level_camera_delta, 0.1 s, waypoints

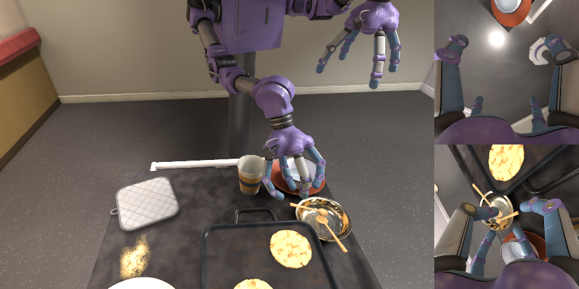R 218 541 493, 26 85 -45, -12 50 86, 52, tips 0 -36 179, 53 0 179, 0 36 179, -52 0 179. L 420 296 759, 0 100 0, -100 0 0, 195, tips 0 110 179, 110 0 179, 0 -110 179, -110 0 179. Camera 644, -1 61 79, 100 2 0

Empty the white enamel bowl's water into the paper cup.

R500500500500501501503t500499500i489500500m500502500r511500500 L500500500
